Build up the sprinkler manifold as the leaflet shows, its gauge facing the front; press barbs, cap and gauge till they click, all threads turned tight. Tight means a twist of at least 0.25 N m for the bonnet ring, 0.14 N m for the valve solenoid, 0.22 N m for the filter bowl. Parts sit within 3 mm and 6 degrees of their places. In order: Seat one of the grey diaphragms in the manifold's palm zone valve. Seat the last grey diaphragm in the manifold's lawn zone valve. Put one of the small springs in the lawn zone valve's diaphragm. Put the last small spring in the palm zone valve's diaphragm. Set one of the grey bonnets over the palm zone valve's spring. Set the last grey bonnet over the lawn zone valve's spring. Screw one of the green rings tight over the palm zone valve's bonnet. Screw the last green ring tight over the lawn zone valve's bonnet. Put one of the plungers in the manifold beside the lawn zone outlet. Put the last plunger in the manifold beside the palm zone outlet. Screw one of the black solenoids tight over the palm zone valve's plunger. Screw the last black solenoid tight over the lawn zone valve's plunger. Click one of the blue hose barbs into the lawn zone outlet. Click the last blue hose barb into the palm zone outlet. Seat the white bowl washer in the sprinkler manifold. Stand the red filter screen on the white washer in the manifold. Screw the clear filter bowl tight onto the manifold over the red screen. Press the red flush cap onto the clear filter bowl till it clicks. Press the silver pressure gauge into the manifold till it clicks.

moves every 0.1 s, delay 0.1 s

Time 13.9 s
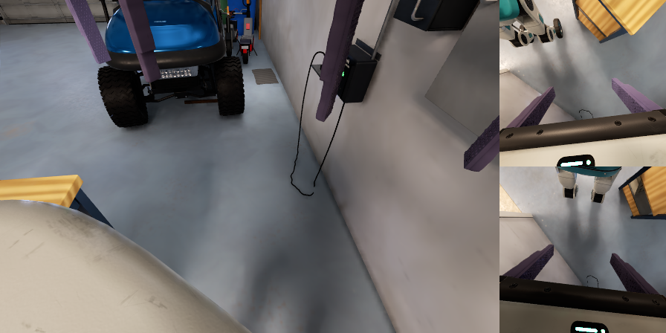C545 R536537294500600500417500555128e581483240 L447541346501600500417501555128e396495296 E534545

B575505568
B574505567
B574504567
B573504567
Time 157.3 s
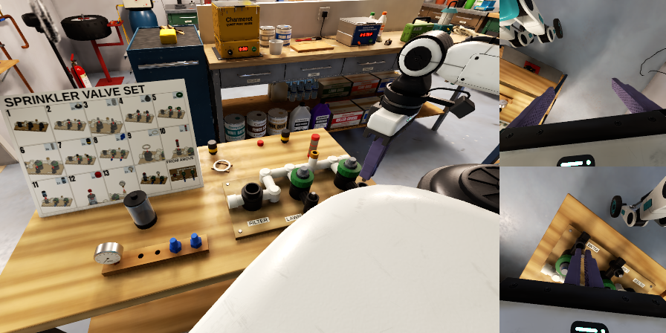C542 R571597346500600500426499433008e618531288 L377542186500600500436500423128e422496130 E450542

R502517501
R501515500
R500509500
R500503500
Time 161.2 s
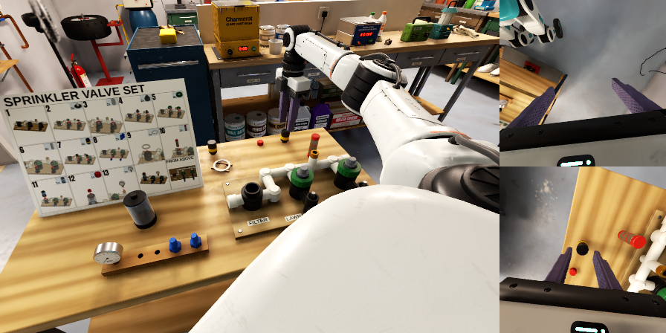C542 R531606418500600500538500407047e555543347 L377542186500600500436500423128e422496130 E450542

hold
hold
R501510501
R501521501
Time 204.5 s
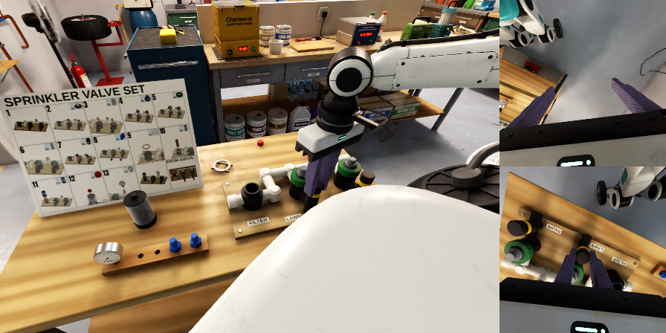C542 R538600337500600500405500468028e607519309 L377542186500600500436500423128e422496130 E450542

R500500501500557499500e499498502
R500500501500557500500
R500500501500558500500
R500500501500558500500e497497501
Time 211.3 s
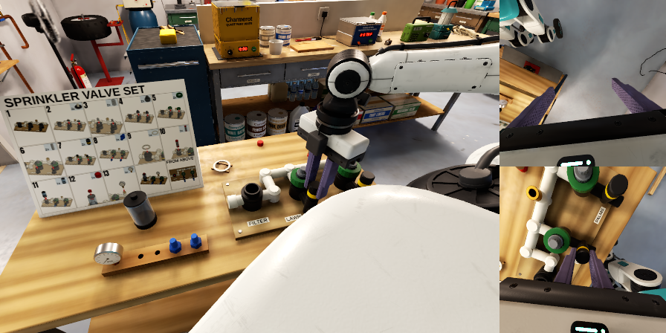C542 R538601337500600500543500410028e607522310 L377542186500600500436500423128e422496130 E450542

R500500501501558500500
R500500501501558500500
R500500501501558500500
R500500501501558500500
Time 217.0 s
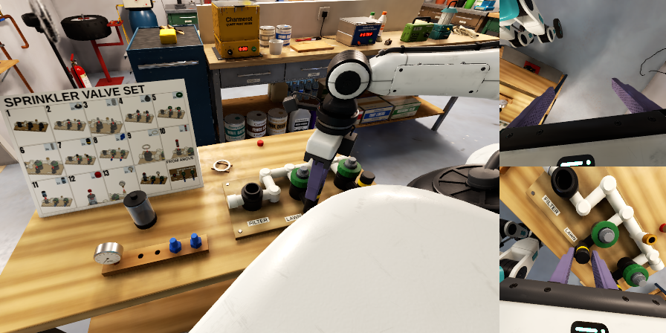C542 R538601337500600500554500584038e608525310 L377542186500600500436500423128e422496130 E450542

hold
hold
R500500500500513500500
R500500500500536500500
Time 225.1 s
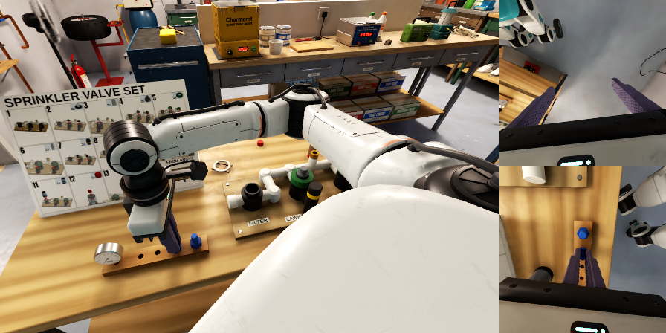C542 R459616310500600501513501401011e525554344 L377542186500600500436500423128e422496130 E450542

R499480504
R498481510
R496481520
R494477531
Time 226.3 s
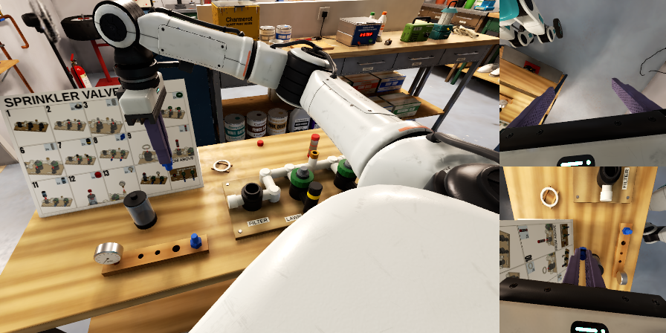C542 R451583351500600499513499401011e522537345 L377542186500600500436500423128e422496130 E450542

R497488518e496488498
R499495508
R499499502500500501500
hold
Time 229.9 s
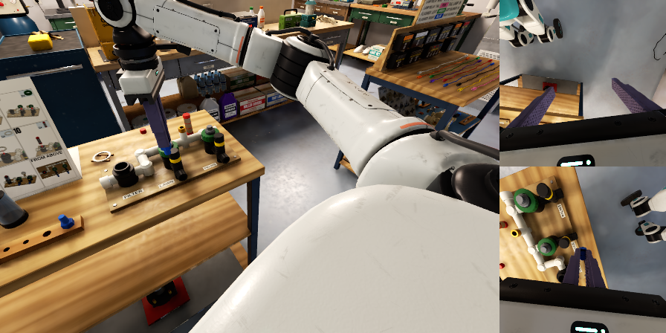C542 R449580356500600500513500401011e521534344 L377542186500600500436500423128e422496130 E450542

R517502529518487491500e505488500
R523501539526480487500e509484501
R525499544531474483500e514490502
R521499540532469481500e515495503
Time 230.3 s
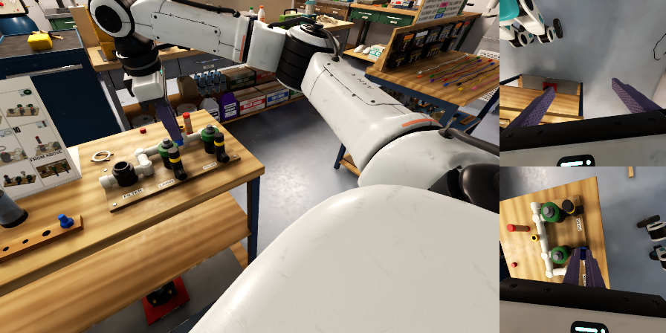C542 R456581367510596525532521408011e523530345 L377542186500600500436500423128e422496130 E450542

R514500531532466481500e517498503
R508501519531465481500
R503502506530465481500
R498504491530465481500
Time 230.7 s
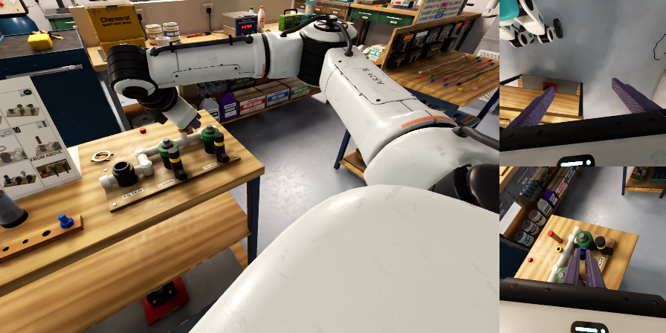C542 R463581381505564577583540461011e533529347 L377542186500600500436500423128e422496130 E450542

R495507477530466482500
R494510465529468486500
R495512457526471489500e496521501
R498512454523476492500e496533501 Le500499499
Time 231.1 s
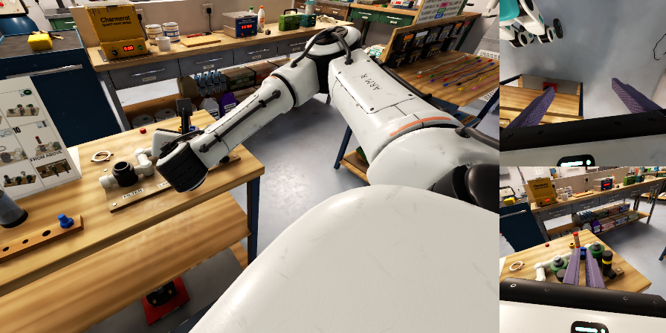C542 R461584372476531592596523517011e534532347 L377542186500600500436500423128e422496130 E450542

R500513456520481495500e496540499
R501515463516485498500e499540497
R501517471512489499500e501536496
R499523485508494500500e502533495
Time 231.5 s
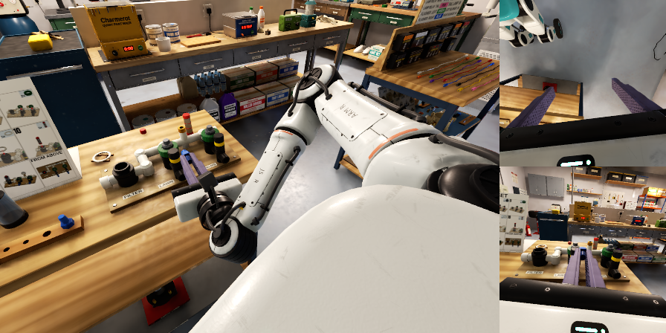C542 R461591353450507586587505550011e533548347 L377542186500600500436500423128e422496130 E450542

R496529497504497500500e506531494
R494535505e512533492
R494538509500499500500e514533490
R494534508e511527491
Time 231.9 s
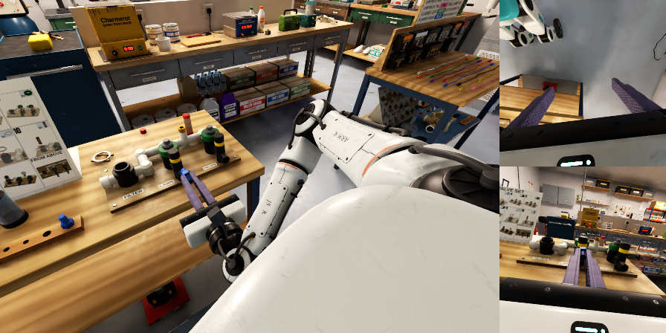C542 R460603350445500584584500555011e536563344 L377542186500600500436500423128e422496130 E450542

R495526506e507518493
R498514504e504509496
hold
hold
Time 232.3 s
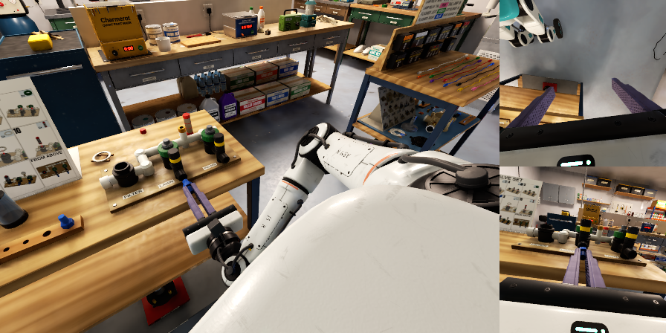C542 R458615352445500583583500555011e539572340 L377542186500600500436500423128e422496130 E450542

hold
hold
R495500507
R490500514
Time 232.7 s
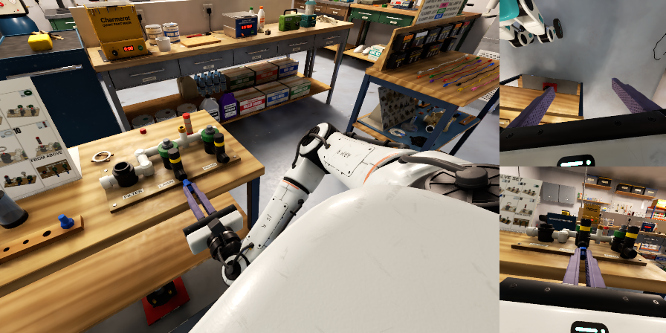C542 R458615353445500583583500555011e539572341 L377542186500600500436500423128e422496130 E450542

R490500515
R493500511
R497500506
hold
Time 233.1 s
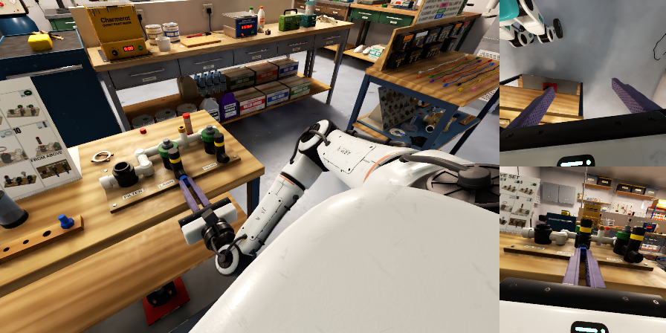C542 R454615358445500583583500555011e538571341 L377542186500600500436500423128e422496130 E450542

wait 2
R498500503
R496500506
R495500508
R493500510
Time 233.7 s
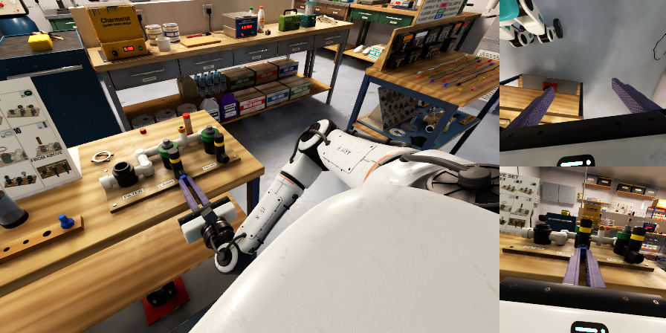C542 R454615359445500583583500555011e538571342 L377542186500600501436500423128e422496130 E450542

R491500513
R490500515
R490500516
hold
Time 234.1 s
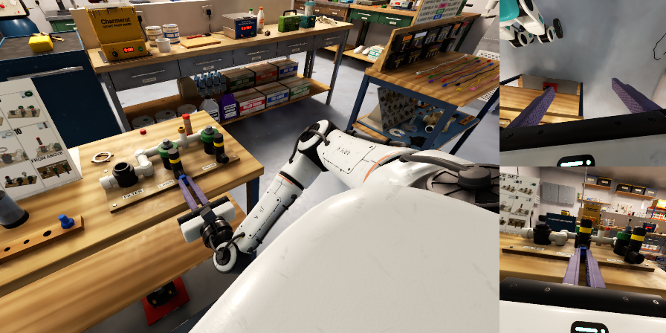C542 R453615360445500583583500555011e537571342 L377542186500600501436501423128e422496131 E450542

hold
hold
R495500508
R499500502
R501500499
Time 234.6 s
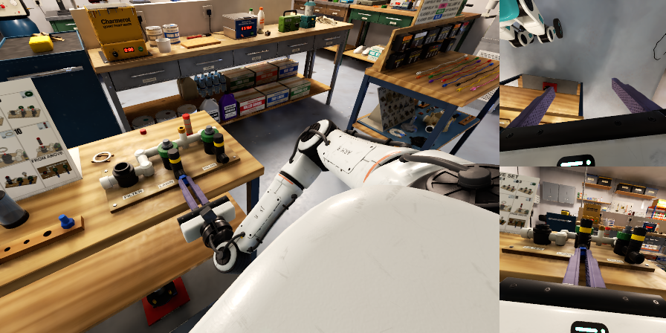C542 R453615360445500583583500555011e538571342 L377542186500600501436500423128e422496130 E450542

R502500497
hold
hold
R502500497500500500518
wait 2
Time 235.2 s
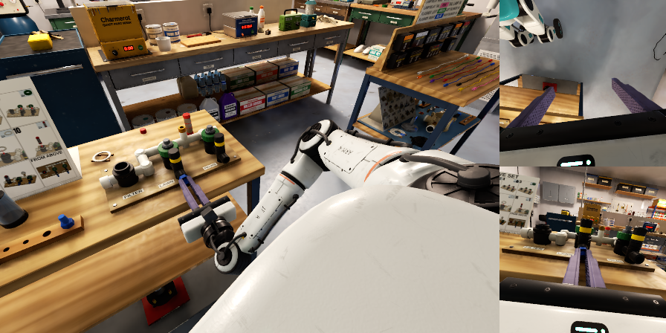C542 R454615359445500583583500555011e539571341 L377542186500600500436500423128e422496130 E450542

hold
hold
hold
R503498495
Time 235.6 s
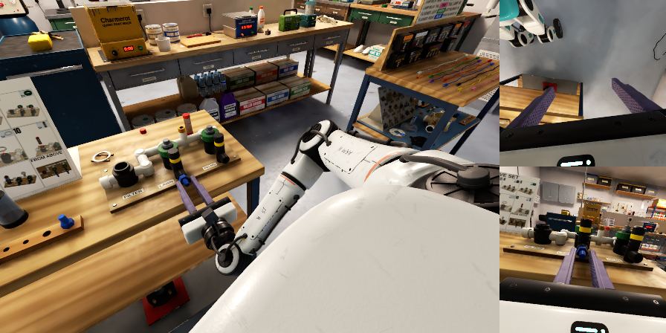C542 R455615358445500583583500555029e539571341 L377542186500600500436500423128e422496130 E450542

R509495486
R512486481e509503499
R511473483e513497501
R509464487e511490504
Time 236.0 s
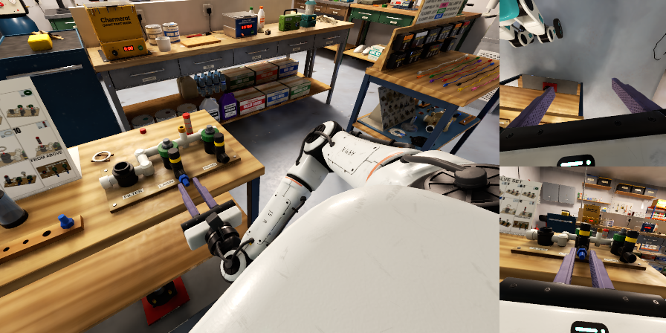C542 R458610352445501583583500555029e541571341 L377542186500600500436500423128e422496130 E450542

R507459490e508485506
R502463496499501498500
R495471505497503495500
R487481516492507491500e487480507
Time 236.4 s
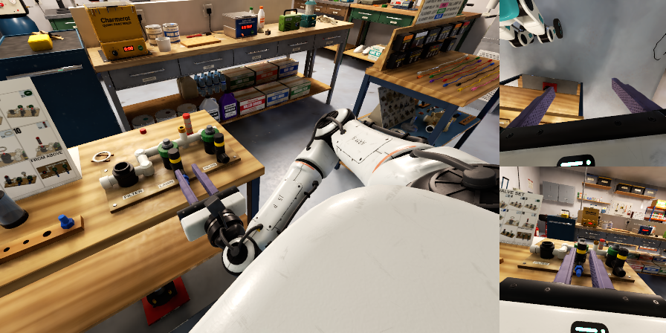C542 R460594349446504584584499554029e545566343 L377542186500600500436500423128e422496130 E450542

R479488525485511487500e477477507
R476494527478515486500
R478501520472519487500
R480508505467522491500
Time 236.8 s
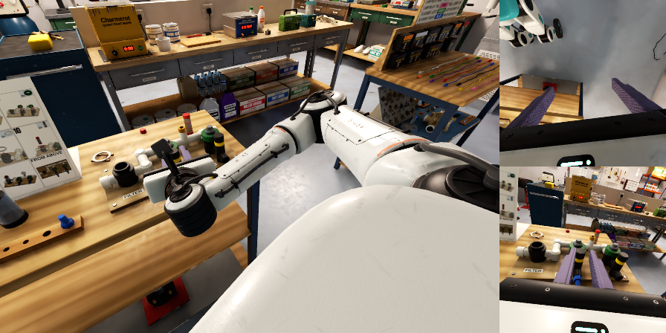C542 R451589360466535587592495538029e536557346 L377542186500600500436500423128e422496130 E450542

R479514486462524495500e449495489
R478518469461523498500e450485487
R476518455464521501500e457477487
R475516448467519503500e465478487
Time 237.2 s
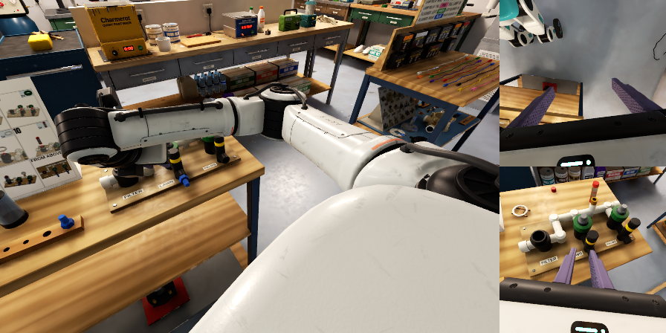C542 R440596349499583556600501501029e510550340 L377542186500600500436500423128e422496130 E450542

R475515446470516503500e473481488
R474513447473513504500e477490488
R474511449476511504500e482502488
R477509454480509504500
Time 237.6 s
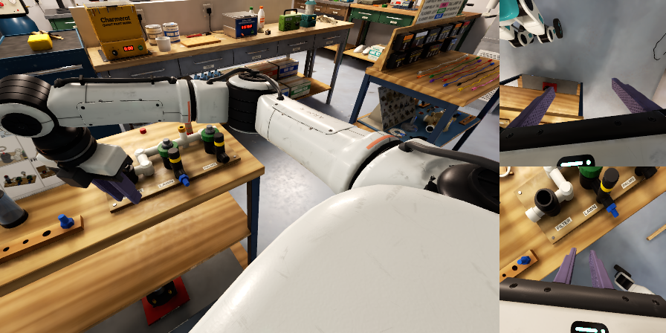C542 R430601328503598521598501480029e501545335 L377542186500600500436500423128e422496130 E450542

R482508464484506504500
R487505476489504503500
R494502489
hold
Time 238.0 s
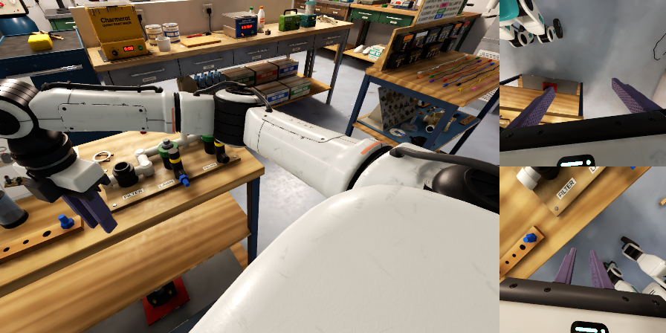C542 R423604314500600500596500472029e495549331 L377542186500600500436500423128e422496130 E450542

hold
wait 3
R500500501
hold
hold
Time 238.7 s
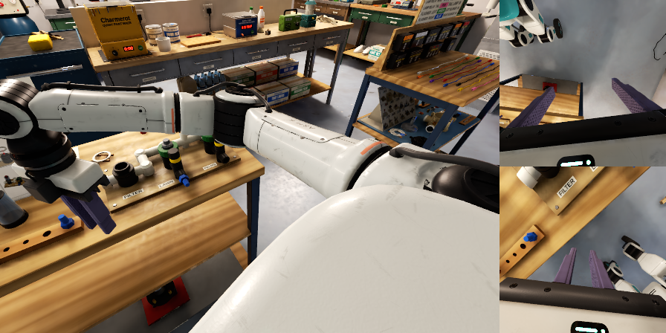C542 R423604314500600500596500472029e495549331 L377542186500600500436500423128e422496130 E450542

hold
B504500500
B515500500
R500501501 B530500500
B544500500
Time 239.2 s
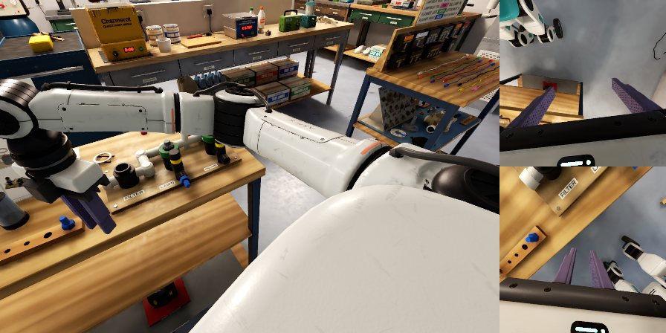C542 R423603314499600501596501472029e493549333 L377542186500600501436500423128e420496132 E450542

B551500500
B551500501
B543500501
B530500500
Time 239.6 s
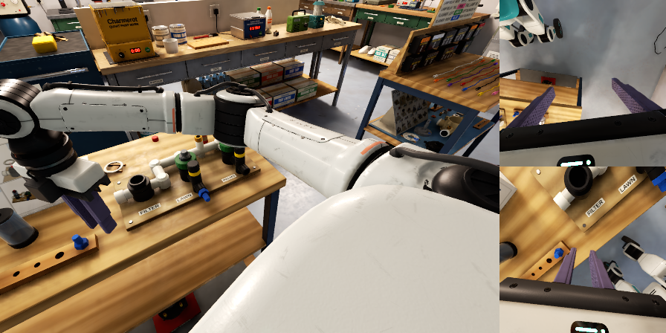C542 R423604314500600500596500472029e494549332 L377542186500600500436500423128e421496131 E450542

B514500500
hold
hold
hold
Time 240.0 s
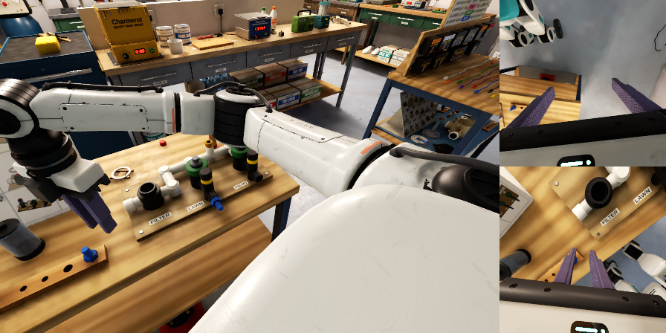C542 R423604314500600500596500472029e495549331 L377542186500600500436500423128e422496130 E450542

hold
hold
hold
R493497494500490500500
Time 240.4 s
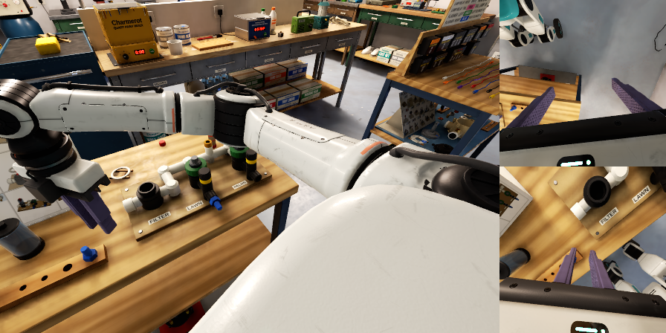C542 R423604314500600500596500472029e495549331 L377542186500600500436500423128e422496130 E450542

R485495488500480500500
R481498484500475500500
R482503484500474500500
R486508488500477500500
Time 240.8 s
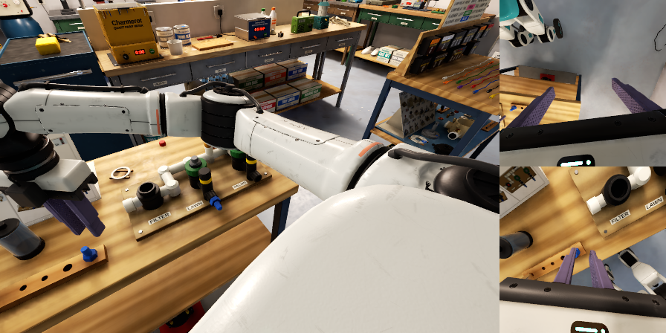C542 R417603309500600500600500502029e488547325 L377542186500600500436500423128e422496130 E450542

R491511493500482501500
R495508497500490501500
hold
hold
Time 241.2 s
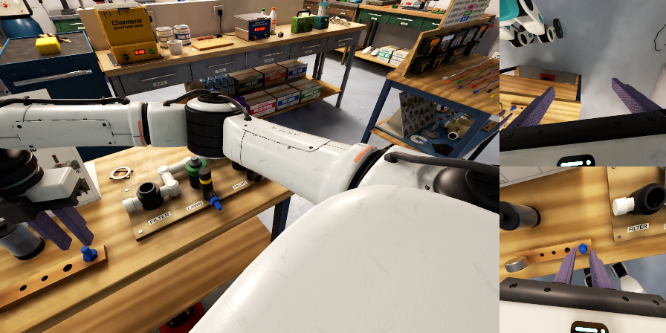C542 R413606306500600500597500524029e486548323 L377542186500600500436500423128e422496130 E450542

hold
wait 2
R501500499
hold
hold
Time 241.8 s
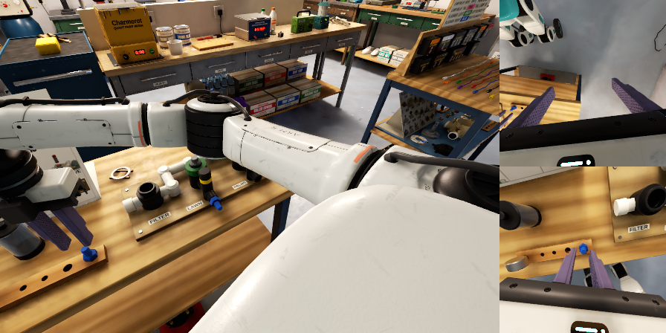C542 R413606306500600500597500524029e486548323 L377542186500600500436500423128e422496130 E450542

hold
R500506499
R501513499
R501516499
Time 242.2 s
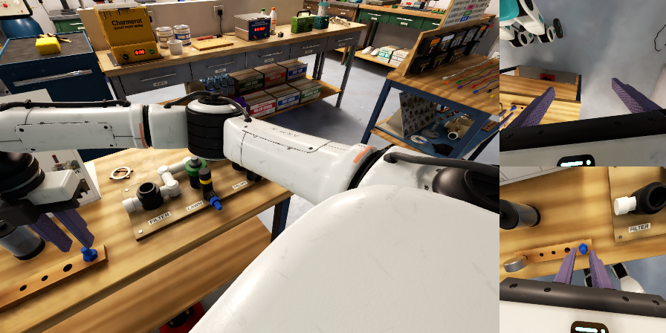C542 R414609305500600500597500524029e487550323 L377542186500600500436500423128e422496130 E450542

R501516500
R501516500
R500514500
R500509500
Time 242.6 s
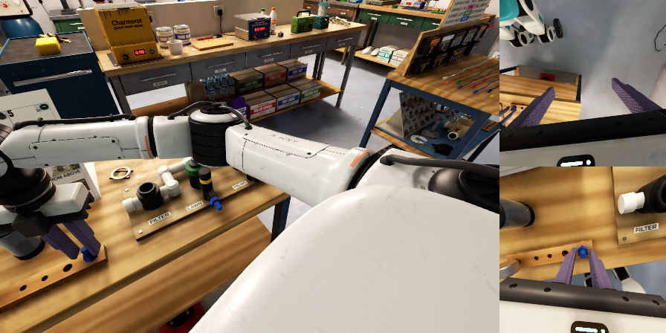C542 R414615305500600500597500524029e487553323 L377542186500600500436500423128e422496130 E450542

hold
hold
hold
R500499500500500500471
hold
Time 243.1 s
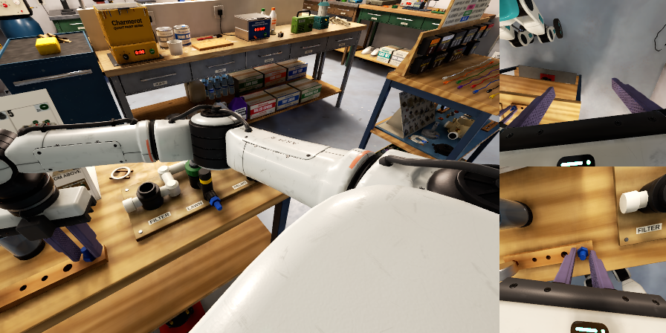C542 R414617305500600500597500524029e487554323 L377542186500600500436500423128e422496130 E450542

hold
hold
hold
hold
R500495500
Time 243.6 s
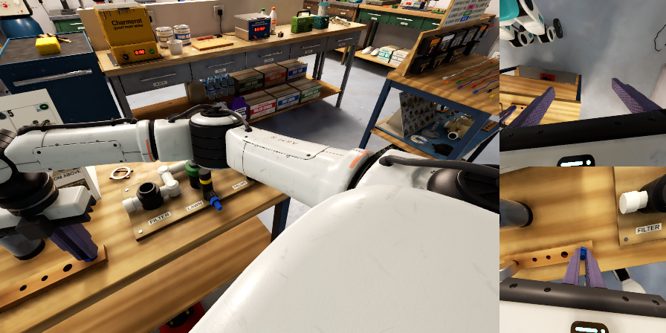C542 R414616305500600500597500524011e487554323 L377542186500600500436500423128e422496130 E450542

R500486500
R501481502
R503483506
R507483515e506488509
